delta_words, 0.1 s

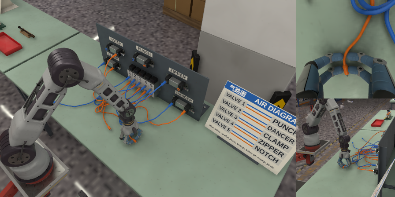R -111 1091 680, 5 100 -6, 75 0 66, 8, tips 18 -12 130, 18 11 130, -18 13 131, -18 -13 131. Base. Camera 1089, -2 74 67, 100 2 0

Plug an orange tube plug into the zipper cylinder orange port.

R down 2 tipaway 0 close 8t500507495i500488492m500486491r500515491 B500500500
